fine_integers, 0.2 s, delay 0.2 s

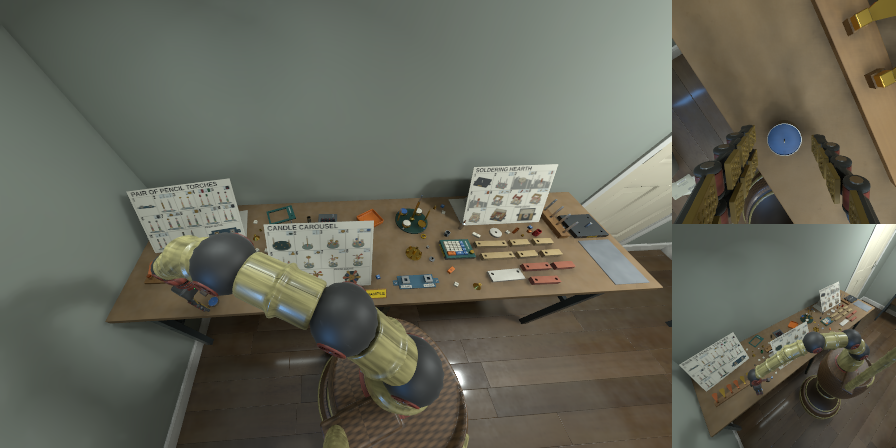R 519 522 47, 0 -1 -100, 71 -70 0, 56. Base. Camera 48 172 937, 57 -23 -79, -36 -93 1
51864,52184,4651,28905,12139,-89,5634,0,0,0

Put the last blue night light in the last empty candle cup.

51955,52207,2700,28965,12080,-73,3133,-3,2,-3
